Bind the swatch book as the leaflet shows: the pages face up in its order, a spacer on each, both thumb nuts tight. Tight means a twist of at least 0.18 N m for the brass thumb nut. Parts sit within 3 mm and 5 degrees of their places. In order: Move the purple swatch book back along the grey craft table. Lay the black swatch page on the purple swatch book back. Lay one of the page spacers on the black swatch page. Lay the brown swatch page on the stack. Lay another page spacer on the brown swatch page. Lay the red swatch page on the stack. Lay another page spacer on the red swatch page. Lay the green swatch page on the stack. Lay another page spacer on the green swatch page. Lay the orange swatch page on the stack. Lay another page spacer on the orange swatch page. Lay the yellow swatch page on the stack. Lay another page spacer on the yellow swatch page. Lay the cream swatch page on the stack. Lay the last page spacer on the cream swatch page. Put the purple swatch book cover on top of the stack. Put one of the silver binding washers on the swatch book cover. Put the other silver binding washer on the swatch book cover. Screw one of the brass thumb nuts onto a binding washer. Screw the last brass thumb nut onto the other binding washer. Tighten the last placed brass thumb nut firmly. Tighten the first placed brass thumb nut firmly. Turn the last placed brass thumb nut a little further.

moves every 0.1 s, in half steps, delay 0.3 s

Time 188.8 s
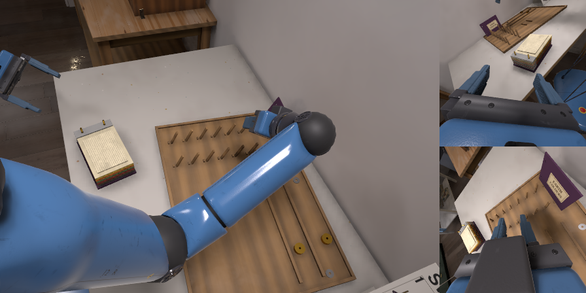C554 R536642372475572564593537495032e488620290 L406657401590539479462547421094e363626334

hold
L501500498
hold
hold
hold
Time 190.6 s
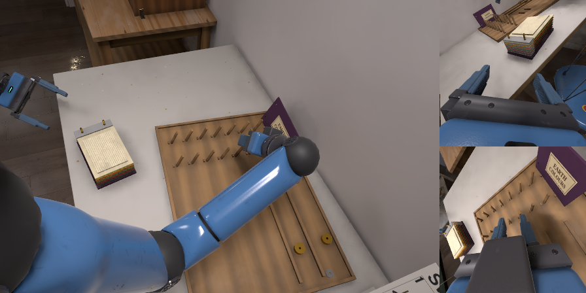C554 R536662372475573564593536495032e487639290 L406677401590538479462547421094e363645335

R500510500
hold
hold
hold
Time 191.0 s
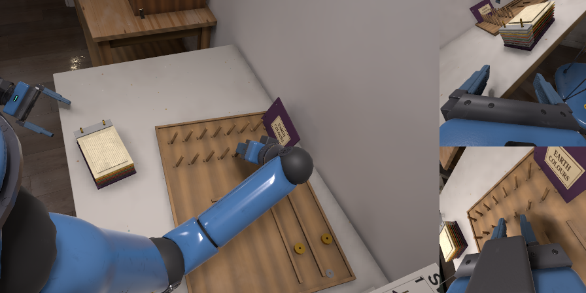C554 R536669372475573564593536495032e487646290 L406684401590539479462547421094e363652334

hold
R532496494510496497521
R567492492519492494500
R586488490526488492500
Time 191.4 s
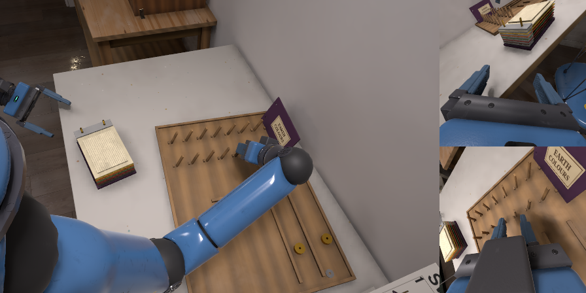C554 R536669372475573564593536495032e487646290 L406684401590538479462547421094e363652334

R593488488529488491500
R593488490531488490500
R585488494531488490500
R570490495531490490500
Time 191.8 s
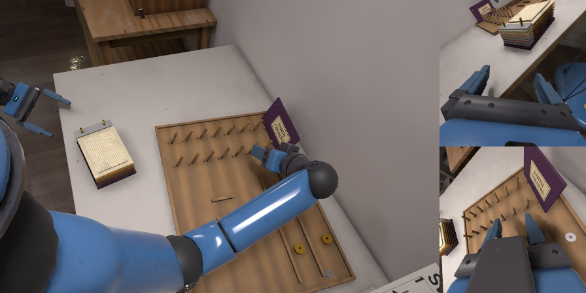C554 R551667370473563573595532507053e495643290 L406684401590538479462547421094e363652334

R549492498529490489500
R523500514518494491500
R501506528
R493506521
